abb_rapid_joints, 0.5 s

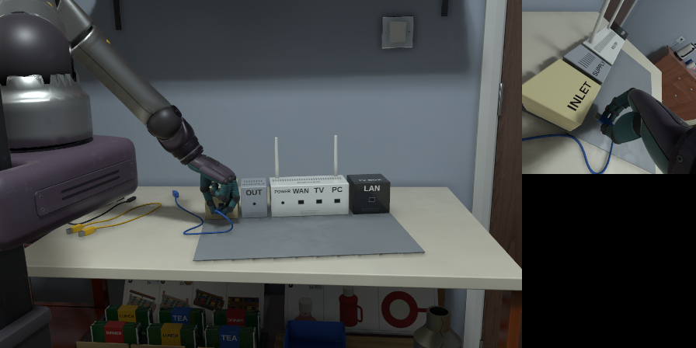R joints -40 68 -41 98 8 19 87, 557 -28 49, 4 5 -100, 32 -95 -3, 10, tips 15 35 124, 22 60 125, 5 59 125, -10 43 56, -22 41 51. Torso joints 775. Base. Camera -450 -489 386, 92 32 -23, 33 -94 -3
MoveAbsJ [-39.6,68.4,-41.4,97.9,8.2,19.2,86.6], vmax, fine, tool0;
g_MoveTo 9.5;
Set_thumb [14.9,34.7,124.3];
Set_index [22.4,59.6,125.4];
Set_middle [5.0,58.8,124.5];
Set_ring [-10.0,42.8,55.7];
Set_little [-21.8,41.5,51.0];
Set_torso [775.4];
Set_base [0.0,0.0,0.0];

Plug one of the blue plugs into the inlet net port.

MoveAbsJ [-36.4,67.3,-39.0,95.7,6.8,18.0,82.5], vmax, fine, tool0;
g_MoveTo 0.0;
Set_thumb [18.7,60.8,114.0];
Set_index [21.1,44.8,119.6];
Set_middle [5.0,46.7,118.5];
Set_ring [-10.2,43.1,55.3];
Set_little [-21.4,41.5,51.0];
Set_base [-0.1,-0.1,0.0];
